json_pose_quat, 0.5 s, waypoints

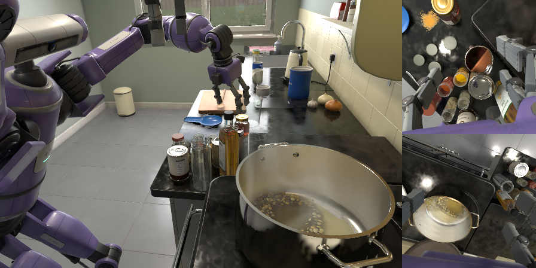R 475 -116 444, 0 0 -100, 0 100 0, 128. L 632 294 154, 17 21 -96, 79 -61 0, 92. Camera 556 -639 515, -4 88 -46, 100 2 -5
{"right": {"position": [0.475, -0.116, 0.444], "rotation": [0.000, 0.001, 1.000, 0.000], "gripper": 0.128}, "left": {"position": [0.632, 0.294, 0.154], "rotation": [0.060, -0.890, -0.435, -0.124], "gripper": 0.092}}

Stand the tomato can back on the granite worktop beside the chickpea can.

{"done": true}
